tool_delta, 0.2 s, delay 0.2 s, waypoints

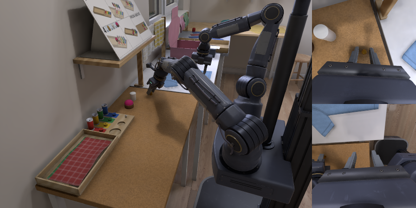R 239 513 1230, -9 100 3, 95 9 -29, 46. L -40 622 1239, -38 87 32, 64 0 77, 32. Base. Camera 1405, -1 50 87, 100 1 0

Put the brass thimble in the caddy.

R499500500502500500500 L500500500500500500494 B500500500
